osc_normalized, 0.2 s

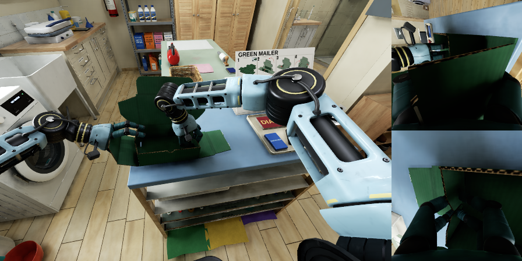R 516 -111 917, 0 -33 -94, -5 94 -33, 0, tips 19 -3 129, 19 10 127, -19 6 126, -19 -8 128. L 517 96 967, 2 -85 -52, -1 52 -85, 93, tips 19 56 130, 19 -53 131, -19 -53 131, -19 56 131. Base. Camera 132 -18 1355, 70 -18 -69, -25 -97 0

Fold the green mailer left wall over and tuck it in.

[0.000, 0.000, 0.000, 0.000, 0.000, 0.000, 1.00, 0.000, 0.000, 0.000, 0.000, 0.011, 0.009, 0.000, 0.007, 0.010, 0.000, -0.006, 0.012, 0.000, 0.000, 0.000, 0.000, 0.000, 0.000, -0.38, -0.001, -0.007, -0.001, 0.000, 0.000, 0.000, 0.000, 0.000, 0.000, 0.000, 0.000, 0.000, 0.000, 0.000, 0.000]
